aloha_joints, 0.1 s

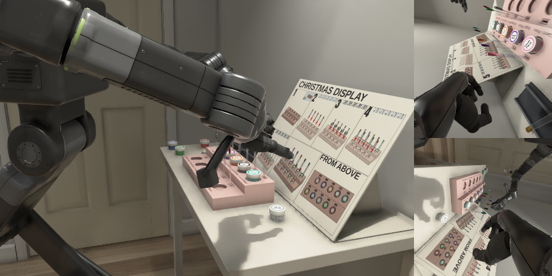R joints 98 59 -120 86 -5 46 7, 533 -216 177, 71 50 -50, -58 81 0, 25, tips 15 19 125, 15 75 126, 6 43 74, -10 40 66, -21 39 59. L joints 51 67 -62 118 45 -37 -19, 506 246 149, 63 21 -75, -38 92 -6, 9, tips 18 -30 106, 18 -64 108, 7 -43 74, -10 -40 66, -21 -39 60. Torso joints 303. Base. Camera 488 -840 367, -13 96 -26, 99 13 0
[0.887, 1.163, -1.075, 2.058, 0.778, -0.648, -0.331, 0.10, 0.018, -0.030, 0.106, 0.018, -0.064, 0.108, 0.007, -0.043, 0.074, -0.010, -0.040, 0.066, -0.021, -0.039, 0.060, 1.710, 1.027, -2.094, 1.504, -0.088, 0.809, 0.125, 0.26, 0.015, 0.019, 0.125, 0.015, 0.075, 0.126, 0.006, 0.043, 0.074, -0.010, 0.040, 0.066, -0.021, 0.039, 0.059, 0.303, 0.000, 0.000, 0.000]

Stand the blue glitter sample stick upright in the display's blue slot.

[0.973, 1.223, -1.150, 1.870, 1.305, -0.587, -0.708, 0.10, 0.018, -0.029, 0.107, 0.018, -0.064, 0.108, 0.006, -0.043, 0.073, -0.010, -0.040, 0.065, -0.021, -0.039, 0.059, 1.710, 1.027, -2.094, 1.504, -0.088, 0.809, 0.126, 0.27, 0.015, 0.019, 0.125, 0.015, 0.075, 0.126, 0.006, 0.044, 0.075, -0.010, 0.040, 0.066, -0.021, 0.039, 0.059, 0.303, 0.000, 0.000, 0.000]
